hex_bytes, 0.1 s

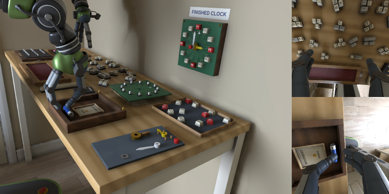R -211 261 579, -20 97 -14, -78 -24 -58, 14, tips 0 -16 145, 12 16 146, -12 16 146. L -275 169 1068, 0 100 0, 57 0 -82, 126, tips 0 75 145, 12 -74 147, -12 -74 147. Base. Camera 1129, 2 37 93, 100 -6 0

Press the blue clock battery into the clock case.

7FA7F182D800800800E0C800800800800800800800800800800800800800800800000800800800800800800800800800800800800
